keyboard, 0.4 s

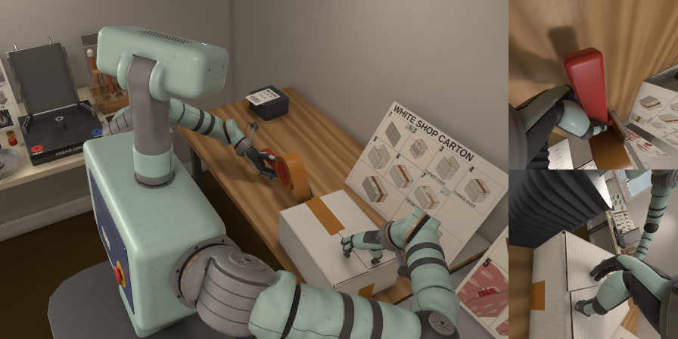R 256 870 725, 8 97 25, -91 -2 41, 49, tips 12 10 104, 18 72 105, 3 72 105. L 77 919 1126, 83 -20 -52, -10 -97 21, 16, tips 14 -24 104, 19 -52 105, 4 -53 105. Base. Camera 997, 0 64 77, 100 0 0

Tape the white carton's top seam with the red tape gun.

R> z3 L> d2 f2 s4 x15 middle 0 -1 1
